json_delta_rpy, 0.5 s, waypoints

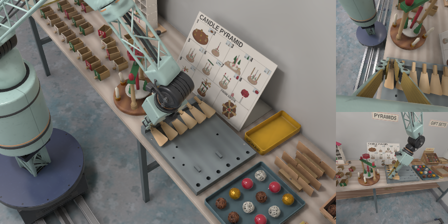R 158 -643 58, 15 42 -89, 94 -34 0, 17. Base. Camera -647 -1267 1281, 54 37 -75, 56 -83 -1

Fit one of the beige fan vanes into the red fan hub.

{"arm": {"position": {"x": 0.0, "y": 0.0, "z": -8.0}, "rotation": {"roll": -0.3, "pitch": 0.1, "yaw": 0.0}}, "base": {"forward": 0.1, "left": 0.1, "turn_left": 0.0}}
